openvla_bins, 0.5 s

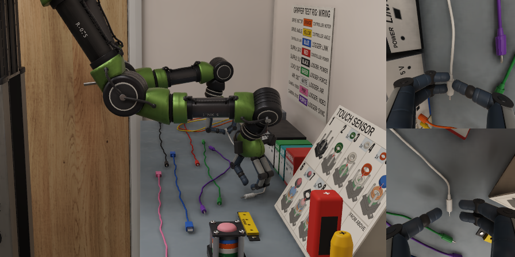R 153 154 1483, 7 97 23, 59 15 -79, 27, tips 0 -23 129, 12 22 131, -12 22 130. L 122 18 1998, 41 85 32, -91 41 7, 4, tips 0 11 126, 12 -10 129, -12 -11 130. Base. Camera 527, 1 -97 -23

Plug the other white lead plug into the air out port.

128 143 132 127 133 136 56 128 128 128 128 128 128 128 128 128 128 128 128 128 128 128 0 128 128 128 128 128 128 128 128 128 128 128 128
